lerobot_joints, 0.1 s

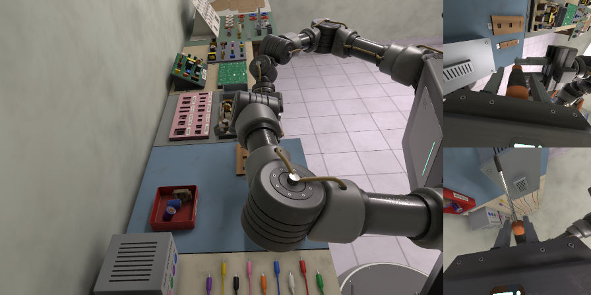R joints 96 36 -87 100 -44 34 81, 521 -45 212, -15 81 -56, -99 -10 12, 25. L joints 108 27 -94 103 -43 22 2, 521 -14 235, 0 -71 -71, 0 -71 71, 54. Torso joints 628. Camera 360 726 782, 28 -74 -61, -95 -29 -10
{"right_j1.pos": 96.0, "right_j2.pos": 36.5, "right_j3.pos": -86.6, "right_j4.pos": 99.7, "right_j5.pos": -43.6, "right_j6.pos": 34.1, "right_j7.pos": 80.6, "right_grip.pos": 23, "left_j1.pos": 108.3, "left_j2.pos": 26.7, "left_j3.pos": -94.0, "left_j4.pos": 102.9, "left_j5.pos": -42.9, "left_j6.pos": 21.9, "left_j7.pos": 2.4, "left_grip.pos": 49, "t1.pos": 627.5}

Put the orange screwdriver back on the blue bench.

{"right_j1.pos": 96.0, "right_j2.pos": 36.6, "right_j3.pos": -86.6, "right_j4.pos": 99.8, "right_j5.pos": -43.6, "right_j6.pos": 34.1, "right_j7.pos": 80.6, "right_grip.pos": 0, "left_j1.pos": 108.3, "left_j2.pos": 26.7, "left_j3.pos": -94.0, "left_j4.pos": 102.9, "left_j5.pos": -43.0, "left_j6.pos": 22.0, "left_j7.pos": 2.4, "left_grip.pos": 50, "t1.pos": 627.5}
